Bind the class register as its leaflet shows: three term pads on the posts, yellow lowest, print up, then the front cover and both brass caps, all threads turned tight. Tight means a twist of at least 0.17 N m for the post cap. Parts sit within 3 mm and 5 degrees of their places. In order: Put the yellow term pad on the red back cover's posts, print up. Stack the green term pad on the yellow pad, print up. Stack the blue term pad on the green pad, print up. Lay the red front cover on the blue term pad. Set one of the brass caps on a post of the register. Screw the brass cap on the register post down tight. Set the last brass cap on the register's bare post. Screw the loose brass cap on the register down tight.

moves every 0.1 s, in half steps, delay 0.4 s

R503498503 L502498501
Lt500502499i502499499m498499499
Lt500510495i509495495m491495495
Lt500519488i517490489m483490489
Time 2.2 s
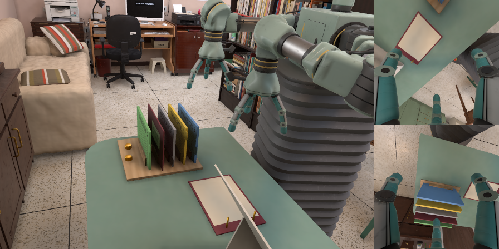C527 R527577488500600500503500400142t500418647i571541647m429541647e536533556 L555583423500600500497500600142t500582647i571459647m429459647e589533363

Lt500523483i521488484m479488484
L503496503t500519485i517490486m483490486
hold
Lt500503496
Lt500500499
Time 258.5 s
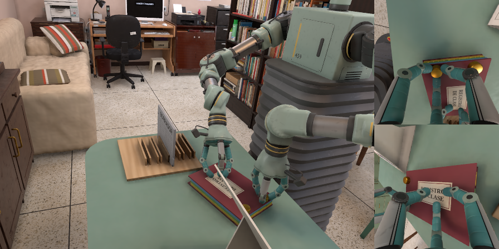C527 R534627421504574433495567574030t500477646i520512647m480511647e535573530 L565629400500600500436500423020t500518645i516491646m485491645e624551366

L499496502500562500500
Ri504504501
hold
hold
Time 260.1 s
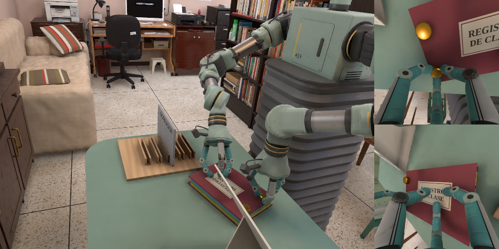C527 R535628421504574433495567574030t500477646i520512647m480512647e535573530 L565630400500600500432500573019t500517645i515491645m484492645e619542366

L501496502500604500500
L501496502500602500500i487514490m520505490
L501496502500602500500
L501496502500602500500
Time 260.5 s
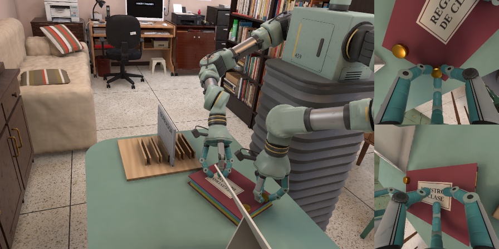C527 R534627421504574433495567574030t500477646i520512647m480512647e535573530 L565630400500600500492500600019t500518645i513490645m483494645e618538366

Rm494511503 L501496502500602500500
L502496501500602500500i488515491m521504490
L502496501500602500500e483476505
L501496502498602501500i490518490m521500490
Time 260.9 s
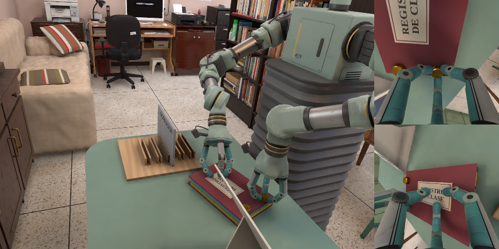C527 R534628421504574433495567574030t500477646i520511647m479512646e535574530 L565630400500600500544500590019t500518645i513490645m483494645e616536366

L501496502498598501500
Rm495511503 L499496502500574500500i491521490m521497491
Lt499488495i492522490
Rm495511504
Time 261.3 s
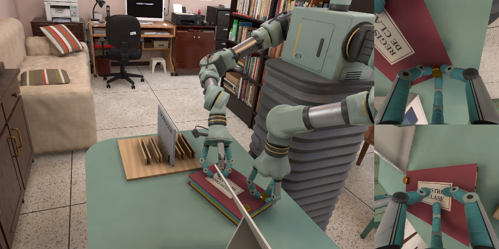C527 R534628421504574433495567574030t500477646i520512647m479512646e535573530 L565630399500600500583500556018t500518645i512487645m484497644e615533367

Lt499488495i493523490m522496491
L501496504498504501500
hold
Rm494511503 Lt499487494m521498490
